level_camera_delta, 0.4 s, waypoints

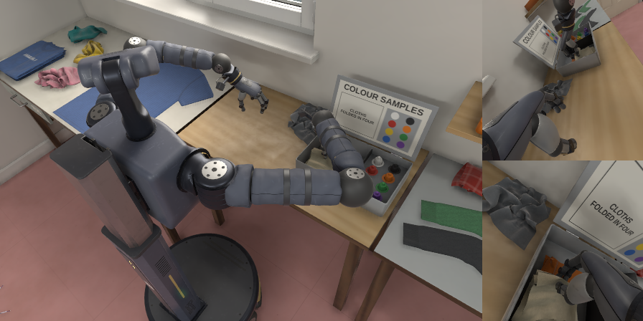R 211 952 838, -19 97 -15, 76 24 60, 1, tips 16 41 122, 24 57 125, 7 57 125, -10 43 56, -22 42 51. L -52 874 1045, 0 100 -1, -98 0 20, 61, tips 15 -9 124, 24 -84 125, 6 -85 125, -10 -40 66, -21 -39 60. Base. Camera 1006, -8 75 66, 99 11 0

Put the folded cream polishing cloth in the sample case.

R511497511504489495521t499484502i500510501m499510501r500498508l501498507 L500500500500500500501t500500500i500500500m500500500r500500500l500500500 B500500500
